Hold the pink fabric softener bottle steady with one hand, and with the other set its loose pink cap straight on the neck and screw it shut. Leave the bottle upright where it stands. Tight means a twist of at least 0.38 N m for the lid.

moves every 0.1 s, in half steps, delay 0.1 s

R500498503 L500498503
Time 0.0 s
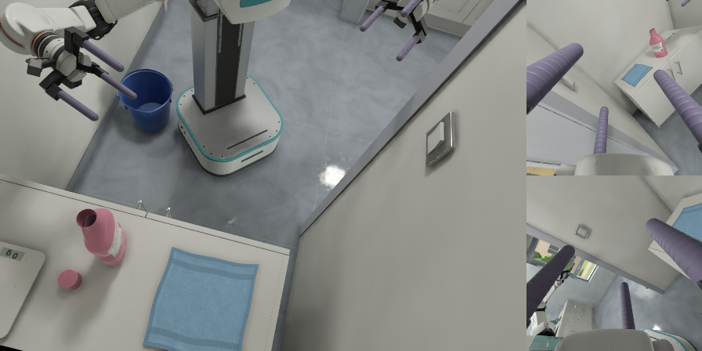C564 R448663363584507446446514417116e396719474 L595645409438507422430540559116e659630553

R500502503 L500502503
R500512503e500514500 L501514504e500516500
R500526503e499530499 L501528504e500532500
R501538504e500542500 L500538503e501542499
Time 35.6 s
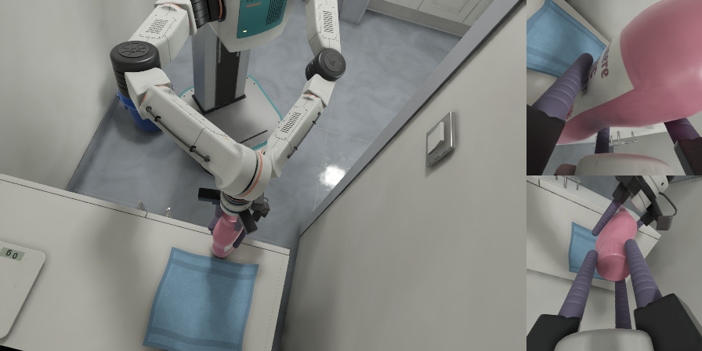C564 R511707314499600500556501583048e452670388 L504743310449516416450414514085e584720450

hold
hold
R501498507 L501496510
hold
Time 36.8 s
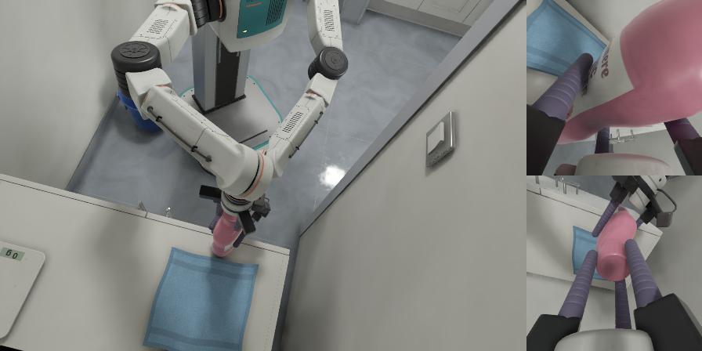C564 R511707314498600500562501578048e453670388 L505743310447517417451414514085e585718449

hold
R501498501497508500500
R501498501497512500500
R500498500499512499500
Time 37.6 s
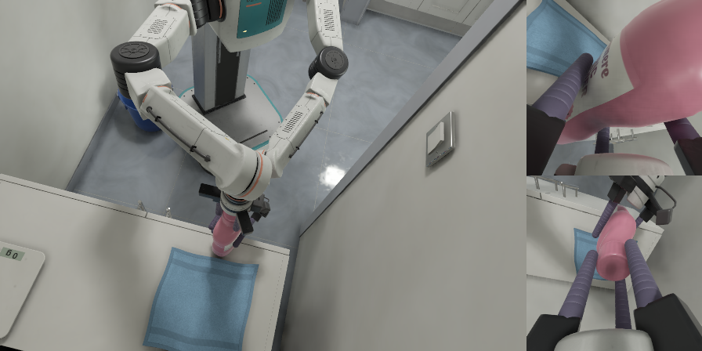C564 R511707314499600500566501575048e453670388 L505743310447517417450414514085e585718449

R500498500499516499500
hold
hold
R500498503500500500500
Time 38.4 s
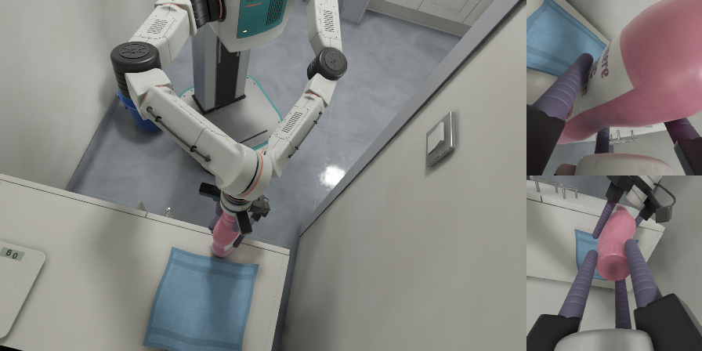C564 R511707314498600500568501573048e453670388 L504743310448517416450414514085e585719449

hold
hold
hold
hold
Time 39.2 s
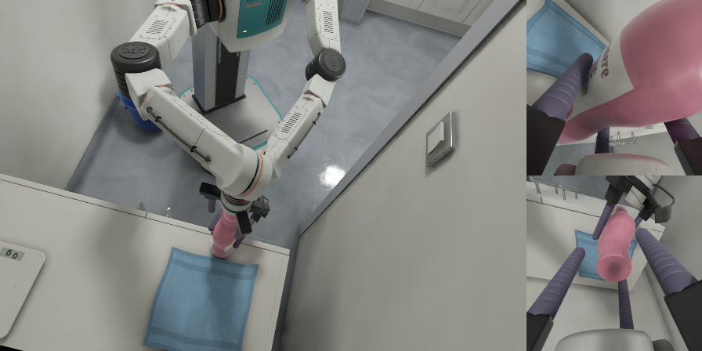C564 R511707314498600500568502573086e453669388 L505743309449516416450414514085e584720450

R496464499483458526500
R496462499485448533500
R496468499485446538500
R497478500483450543500
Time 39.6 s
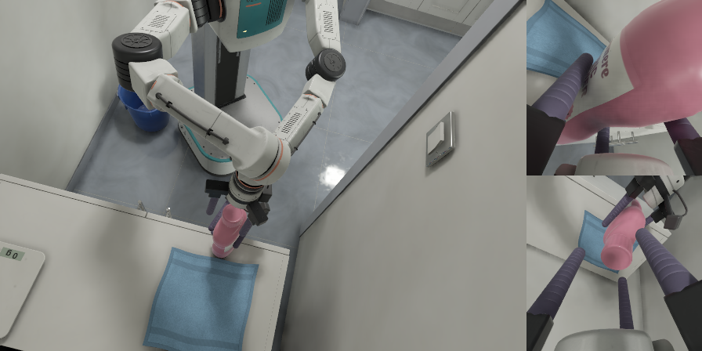C564 R510700312480597484538522590086e455661391 L505743309449516416450414514085e584720450

R499488501485454544500
R500492503488458547500
R499498501489460548500
R497502500490464550500
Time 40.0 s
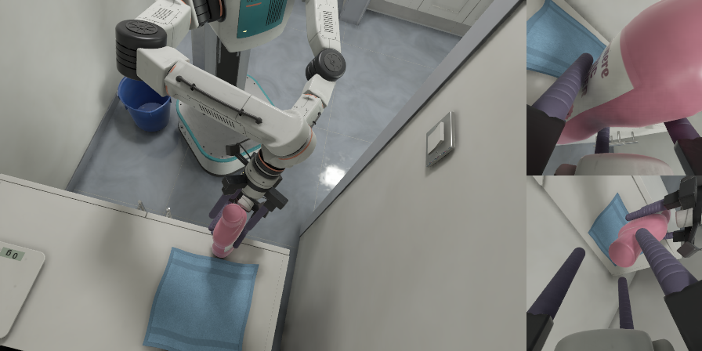C564 R510698312461585465499537593086e456657392 L505743309449516416450414514085e584720450

R490514496493474541500
R484526490496484527500
R480534486499492516500
R480532486500498506460
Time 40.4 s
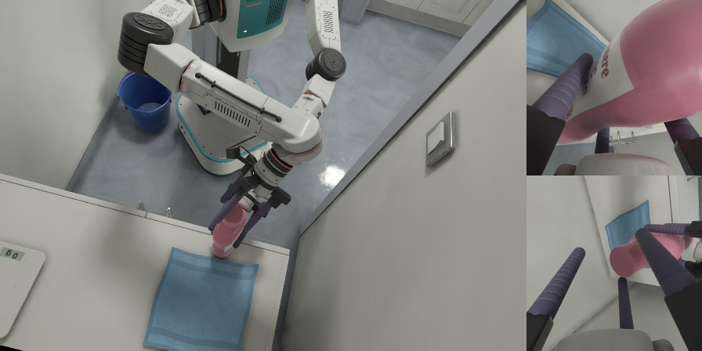C564 R507703310445568451467537587086e457656393 L505743309449516416450414514085e584720450

R489518492
R496506499
hold
hold
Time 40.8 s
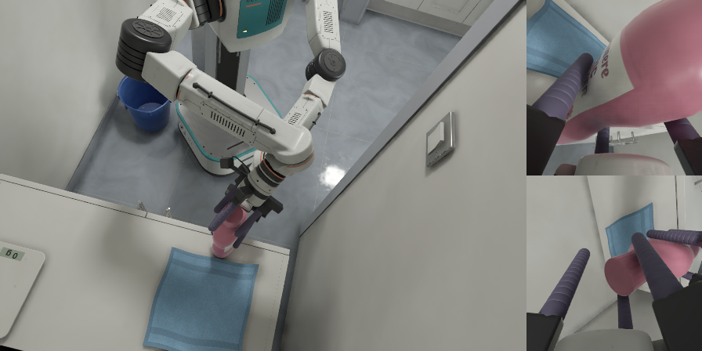C564 R505707307445567451467536587059e457657392 L505743309449516416450414514085e584720450

hold
hold
hold
L501496507500500500531
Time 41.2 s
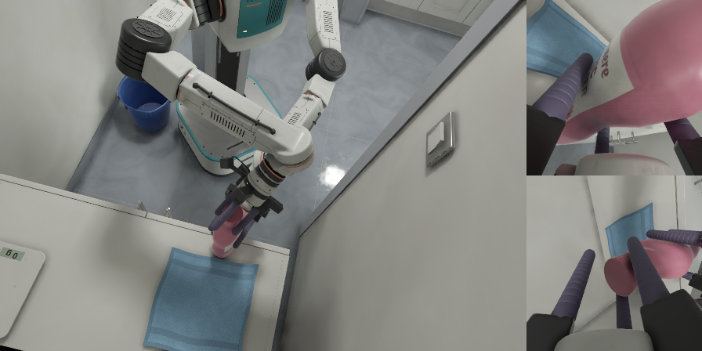C564 R505707308445567451467536587057e457657392 L505743309449516416450414514085e584720450

hold
hold
hold
hold
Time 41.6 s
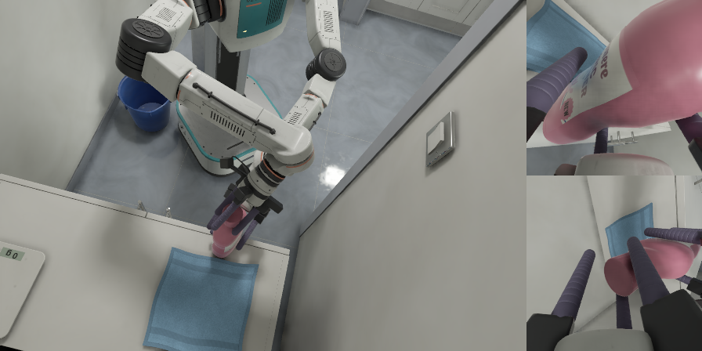C564 R505707308445567451467537587057e457657392 L505742309448516416450414514116e584720450

hold
L499498507
hold
L503498514
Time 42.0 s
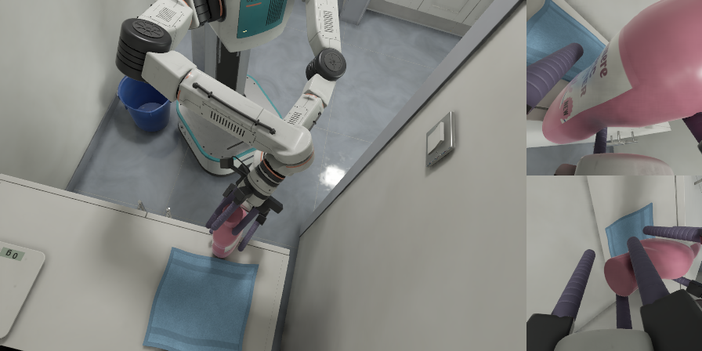C564 R505707308445567451467536587057e457658392 L505743310448516416450414514116e584720450

L514494534
L527490552
L537486562
L540484568
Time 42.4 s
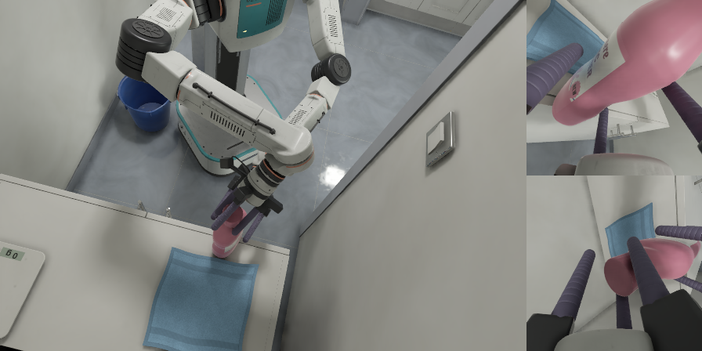C564 R505707308445567451467536587057e457657392 L509741317449516416450414514116e592728453

L541482572
L541480575500500500500
L543472576
L541464575
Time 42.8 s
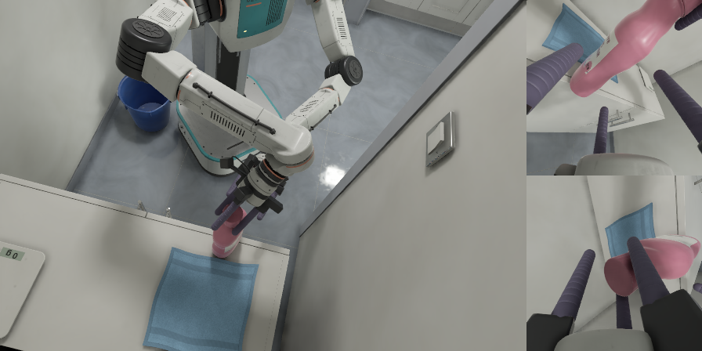C564 R505707308445567451467536587057e457658392 L519737335449517415450414513116e611740466

L534468559
L521478541
L509488520
hold
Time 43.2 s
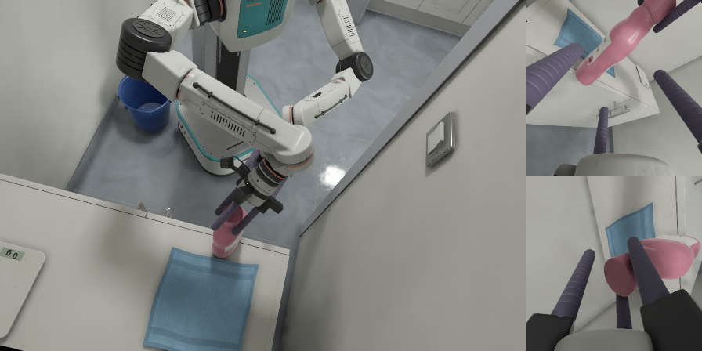C564 R505707308445567451467536587057e457658392 L525732344449516415450414513116e619740471

L500498503
hold
hold
hold
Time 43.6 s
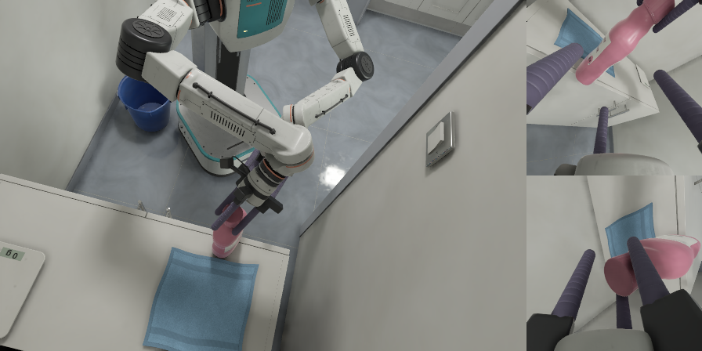C564 R505707308445567451467536587057e457658392 L525732344449517416450414513116e620740471

L501500501
L501500499
hold
hold
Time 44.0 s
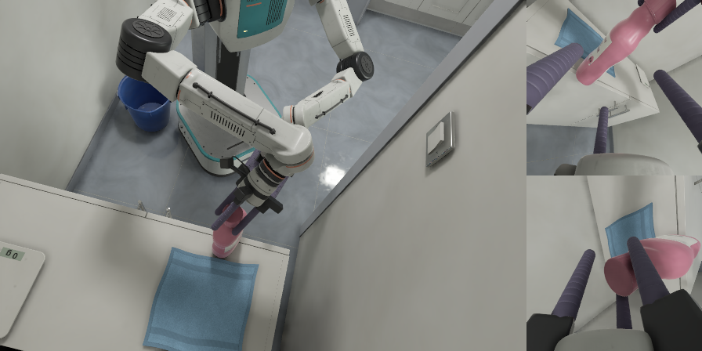C564 R505707308445567451467536587057e457658392 L525732343449516416450414513116e620740471

hold
R501476504
R497460503500498500500
R482464502499494499500
R459482502499488499500
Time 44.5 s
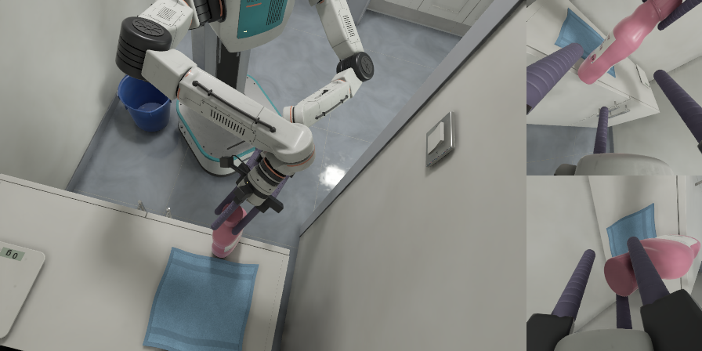C564 R504703307445567450466536587057e454656393 L525732343449517416450414513116e620740471

R443486500500484500500
R438488498500484500500
R439490496500484500500
R441492498500484500500
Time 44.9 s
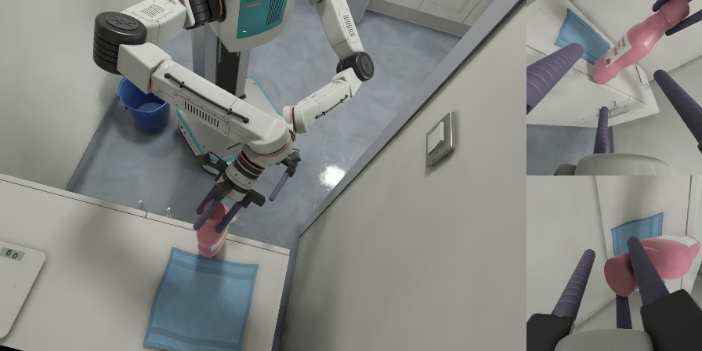C564 R491702306452567444456537582057e437660397 L525732343449517416450414513116e620740471

R439492499500484500500
R438492498501484499500
R436492499501484499500
R439494499500484500500
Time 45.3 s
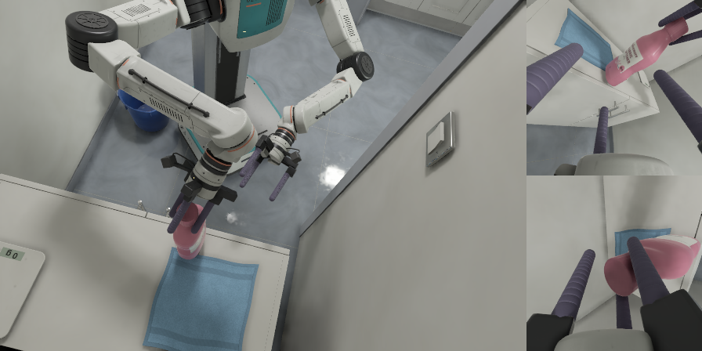C564 R477702304460568438446537576057e421667403 L525732343449517416450414513116e620740471

R438492498500484500500
R438492498500484500500
R439492499500484500500
R439492499500484500500
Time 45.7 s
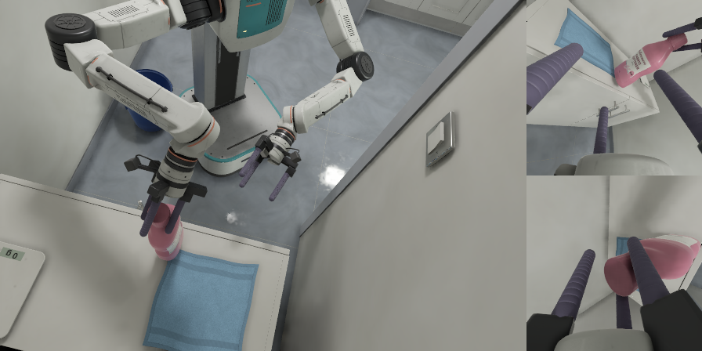C564 R463702302468567434436537568057e409677410 L525732343449517416450414513116e620740471

R438492498500484500500
R438492500500484500500
R438492500500484500500
R439492499500482500500
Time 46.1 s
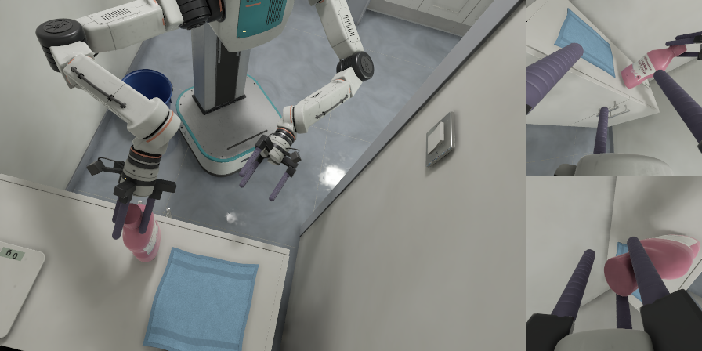C564 R448702300477568430428537559057e400689417 L525732343449517416450414513116e620740471

R439492499499482499500
R439492499500484500500
R449492500500486500500
R462492502500490500500
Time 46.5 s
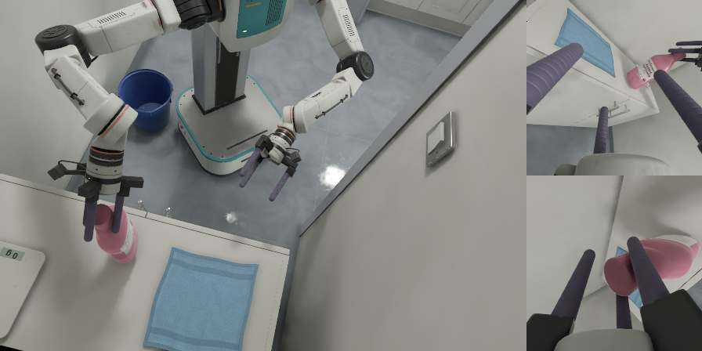C564 R434702299486567427421537549057e395699423 L525732343449517416450414513116e620740471

R480492503
hold
R503490506500500500500
hold
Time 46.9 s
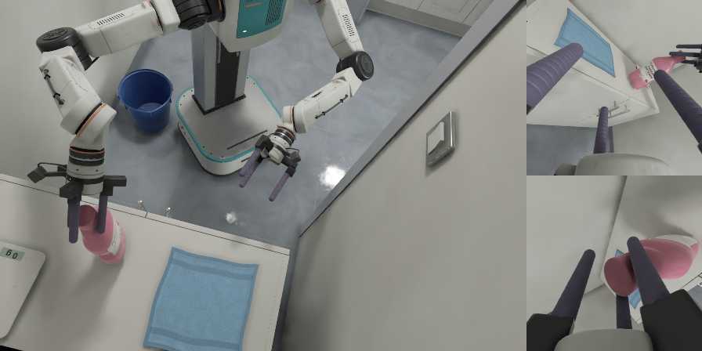C564 R430702298489567427419537546057e395701423 L525732343449517416450414513116e620740471

hold
R501494507
R501502507
R501512507
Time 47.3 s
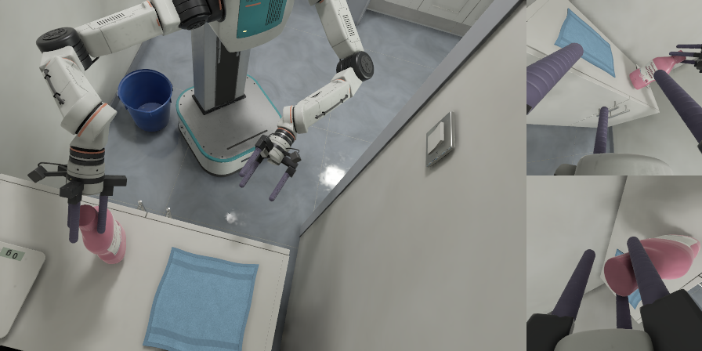C564 R430702298489567427419537546057e395701424 L525732343449517416450414513116e620740471

R501518504
R501516504
R501506507
R501498507
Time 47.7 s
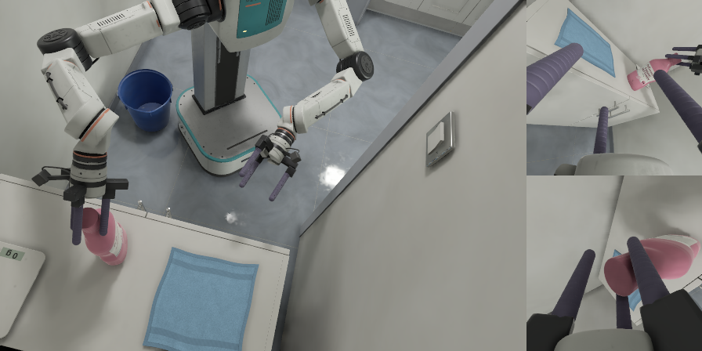C564 R431707298489567427419537546057e394703425 L525732343449517416450414513116e620740471

hold
hold
R500494506
hold
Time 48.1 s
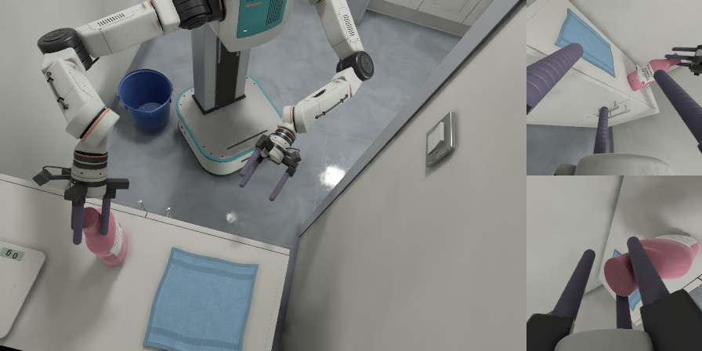C564 R431707299489567427419537546057e394703425 L525732343449517416450414513116e620740471

hold
hold
R501496504500500500523
hold
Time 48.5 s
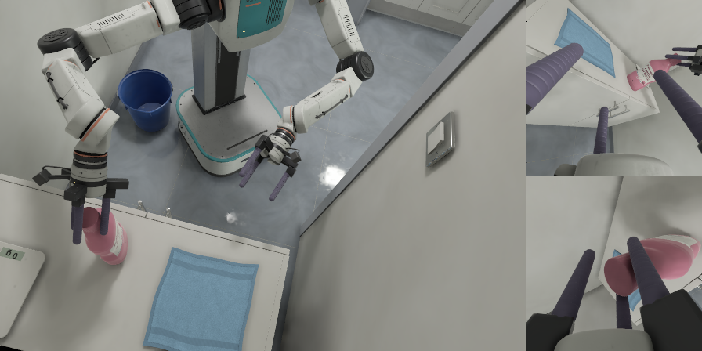C564 R430707299489567427419537546057e394703425 L525732343449517416450414513116e620740471

R500498503500500500500
L500498503
hold
hold
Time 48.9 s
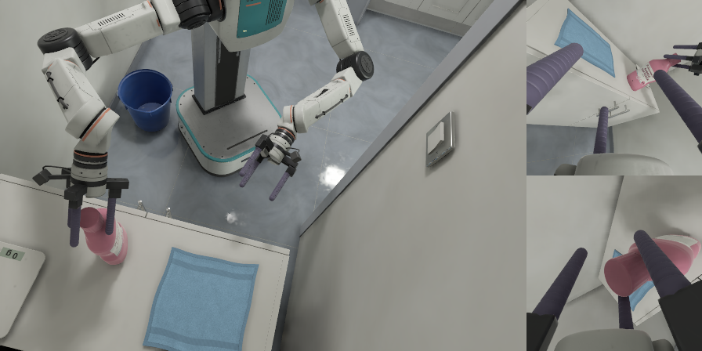C564 R430707299489567427419537546080e394703425 L525732343449517416450414513116e620740471

R503488511
R506472528
R507452547
R510434566
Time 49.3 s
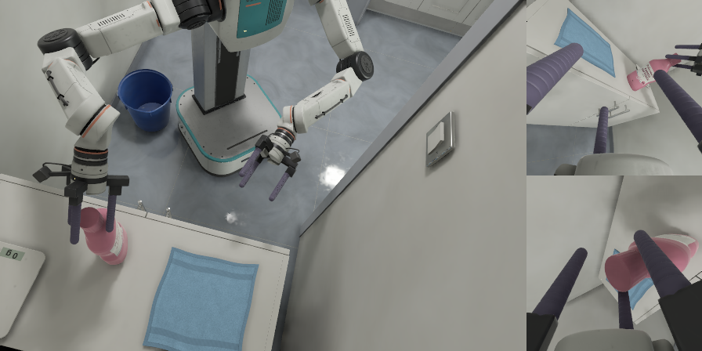C564 R431703302489567427419537546080e394705426 L525732343449517416450414513116e620740471

R512422576
R513418578
R512426571
R510440555
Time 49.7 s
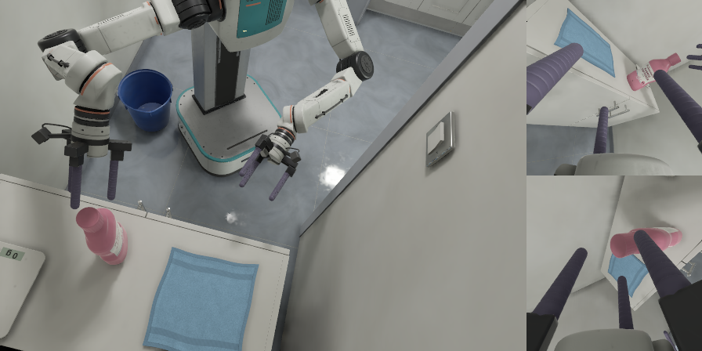C564 R433689316489567426419537546080e393705427 L525732343449516416450414514116e620740471

R506460537
R503482517
R501494507
hold
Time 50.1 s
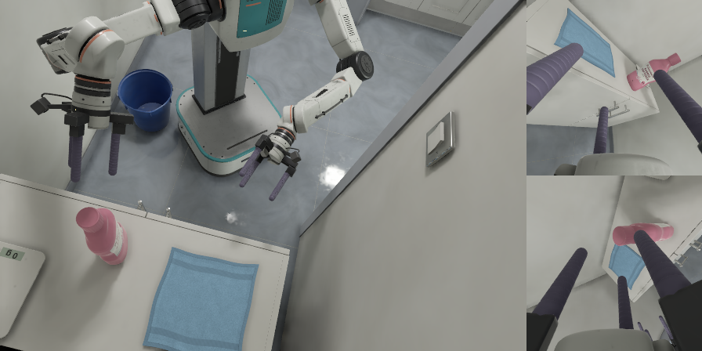C564 R434680324489567426419537546080e393703426 L525732343449516416450414513116e620740471

hold
hold
hold
hold
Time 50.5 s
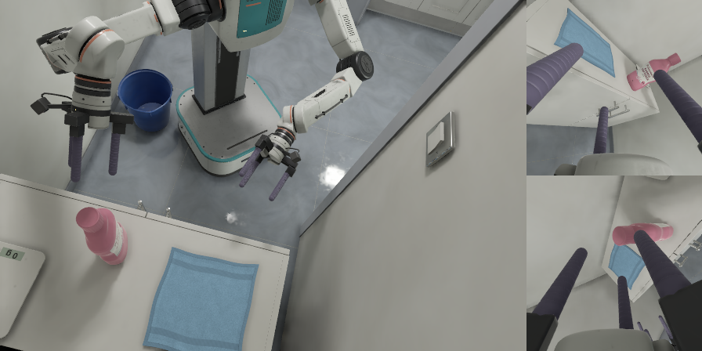C564 R434680324489567427419537546080e393703426 L525732343449516416450414513116e620740471

hold
hold
hold
hold
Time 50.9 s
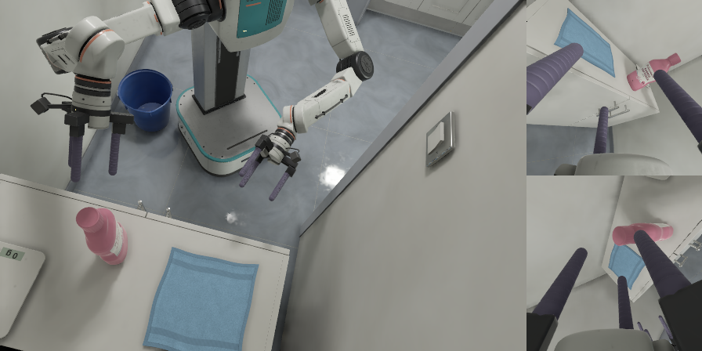C564 R434680324489567427419537546080e393703426 L525732343449517416450414513116e620740471

done
